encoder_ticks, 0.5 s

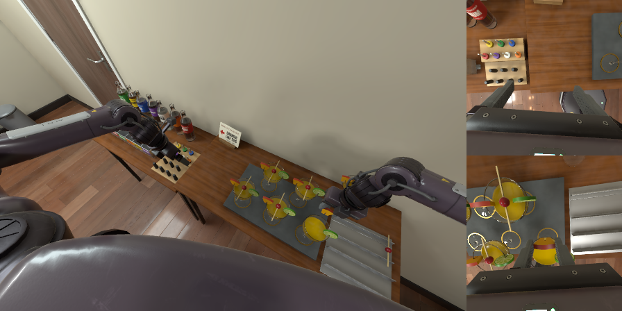R joints 72 68 -96 115 -67 -17 -28, 397 -273 211, 8 4 -100, -30 -95 -6, 39. L joints 64 77 -81 106 -58 -10 89, 474 342 242, 27 -13 -96, -43 -90 0, 110. Torso joints 942. Base. Camera 127 17 823, 56 13 -81, 23 -97 0
2869,2818,961,3356,1283,1853,1724,39,2771,2919,1132,3253,1386,1930,3064,110,942,0,0,2048

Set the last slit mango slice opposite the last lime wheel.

2836,2739,958,3422,1262,1779,1860,38,2771,2920,1132,3255,1386,1930,3064,110,942,0,0,2048
